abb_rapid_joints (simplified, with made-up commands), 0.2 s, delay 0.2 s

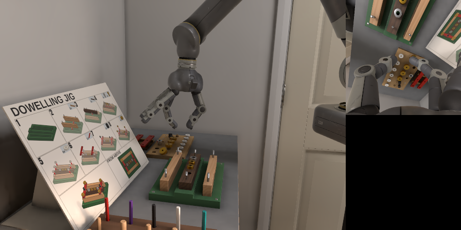R joints 8 26 -23 110 3 52 -53, 525 -230 1002, 6 0 -100, 100 -3 6, 28, tips 0 -27 176, 30 125 157, 0 25 178, -30 125 157. Torso joints 798. Base. Camera 743 673 1243, -20 -95 -23, -98 20 2
MoveAbsJ [8.0,25.5,-23.1,109.9,2.8,52.1,-52.7], v10, fine, tool0;
g_MoveTo 28.2;
Set_thumb [0.0,-27.0,175.6];
Set_index [30.3,124.6,156.8];
Set_middle [0.0,24.5,177.6];
Set_ring [-30.3,124.8,156.7];
Set_torso [798.0];
Set_base [0.0,0.0,0.0];

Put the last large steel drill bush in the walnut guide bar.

MoveAbsJ [20.7,34.5,-18.7,94.5,0.6,60.2,-74.1], v400, fine, tool0;
g_MoveTo 27.7;
Set_thumb [0.0,-26.8,175.5];
Set_index [30.3,123.8,157.3];
Set_middle [0.0,24.2,177.5];
Set_ring [-30.3,124.8,156.8];
Set_base [0.2,0.0,0.0];
